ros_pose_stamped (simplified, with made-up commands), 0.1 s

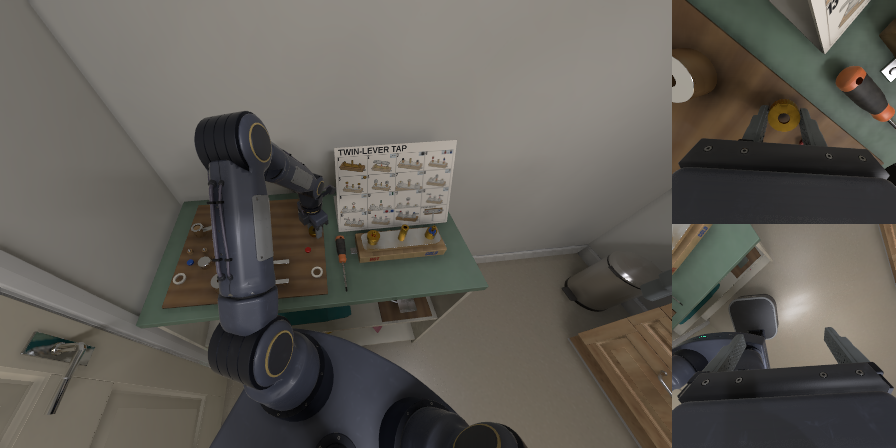R 331 -350 1287, 0 0 -100, 0 -100 0, 110. L 473 323 895, 1 0 -100, -43 -90 -1, 42. Base. Head 25 52. Camera 41 33 1584, 56 27 -79, 43 -90 0
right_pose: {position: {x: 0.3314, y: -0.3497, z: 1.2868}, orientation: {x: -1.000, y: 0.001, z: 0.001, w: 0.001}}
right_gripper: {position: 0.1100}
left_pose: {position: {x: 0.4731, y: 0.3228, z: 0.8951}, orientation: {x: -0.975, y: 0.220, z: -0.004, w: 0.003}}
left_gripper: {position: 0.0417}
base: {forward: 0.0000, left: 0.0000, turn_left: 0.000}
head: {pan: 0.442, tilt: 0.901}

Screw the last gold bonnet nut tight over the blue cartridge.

right_pose: {position: {x: 0.3311, y: -0.3497, z: 1.2868}, orientation: {x: -1.000, y: 0.001, z: 0.000, w: 0.001}}
left_pose: {position: {x: 0.4840, y: 0.2924, z: 0.9264}, orientation: {x: -0.991, y: 0.130, z: -0.003, w: 0.003}}
left_gripper: {position: 0.0318}
